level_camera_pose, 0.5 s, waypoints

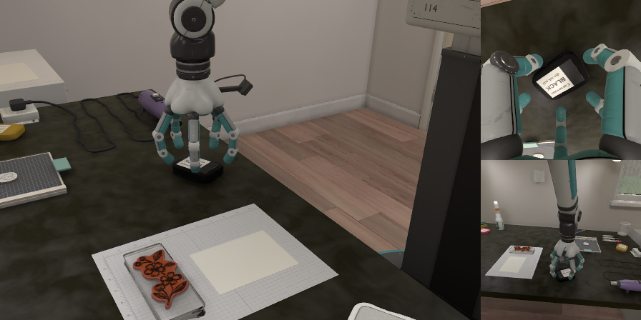R -82 382 806, 0 100 0, -55 0 -83, 88, tips 0 -53 147, 58 -19 147, 30 41 147, -30 41 147, -58 -19 147. Camera 428, 0 44 90, 100 0 0
R480596451500600500445500417088t500500500i500500500m500500500r500500500l500500500

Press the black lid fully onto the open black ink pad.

R479600451500600500445500417088i499500500m500499500
